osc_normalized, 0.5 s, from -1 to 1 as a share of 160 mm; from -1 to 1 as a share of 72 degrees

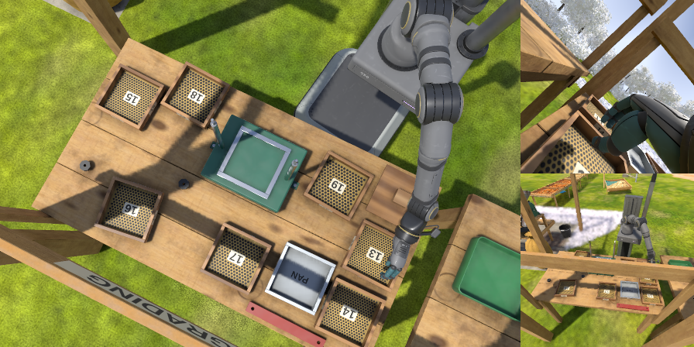R 599 331 69, 48 9 -88, 86 15 48, 26, tips 13 20 104, 18 58 105, 3 59 105. Base. Camera 740 -37 1276, -13 -7 -99, -58 82 1

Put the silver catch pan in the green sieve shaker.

[0.122, -0.265, 0.009, 0.000, 0.000, 0.000, 0.36, 0.000, 0.000, 0.000, 0.000, 0.000, 0.000, 0.000, 0.000, 0.000, 0.000, 0.000, 0.000]
